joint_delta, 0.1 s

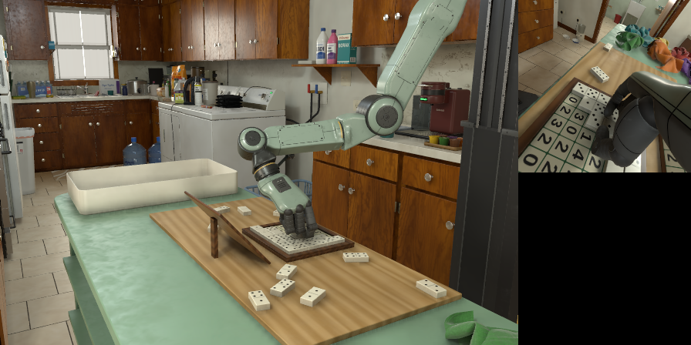R joints 3 20 65 32 -108 -101, 488 68 34, -22 -7 -97, -29 96 0, 11, tips 23 35 129, 24 75 131, 8 54 76, -13 51 67. Torso joints 823. Camera 816 1125 446, -20 -95 -22, -98 21 0

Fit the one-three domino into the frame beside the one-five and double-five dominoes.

R500498516503488508503t500497500i499504500m500500502r500500502
